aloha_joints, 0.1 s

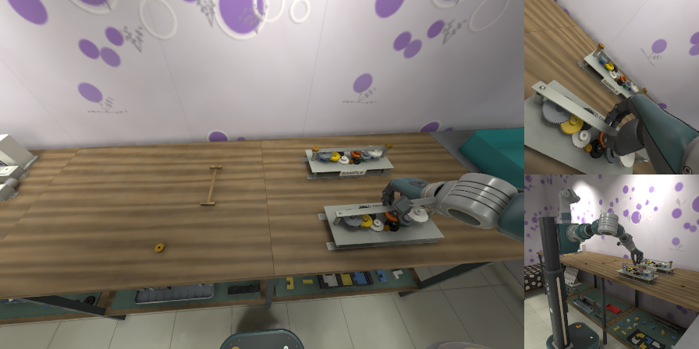R joints 47 105 -66 129 54 -42 46, 399 -393 121, 2 -10 -99, 100 -3 2, 14, tips 15 31 125, 24 60 125, 6 60 125, -10 43 56, -22 42 51. Torso joints 670. Base. Camera 130 -11 589, 67 -5 -74, -7 -100 0
[0.825, 1.841, -1.145, 2.257, 0.939, -0.736, 0.803, 0.15, 0.015, 0.031, 0.125, 0.024, 0.060, 0.125, 0.006, 0.060, 0.125, -0.010, 0.043, 0.056, -0.022, 0.042, 0.051, 0.670, 0.000, 0.000, 0.000]

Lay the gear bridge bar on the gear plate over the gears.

[0.823, 1.847, -1.153, 2.251, 0.955, -0.711, 0.797, 0.00, 0.016, 0.041, 0.122, 0.024, 0.056, 0.125, 0.006, 0.056, 0.123, -0.010, 0.043, 0.056, -0.022, 0.042, 0.051, 0.670, 0.000, 0.000, 0.000]
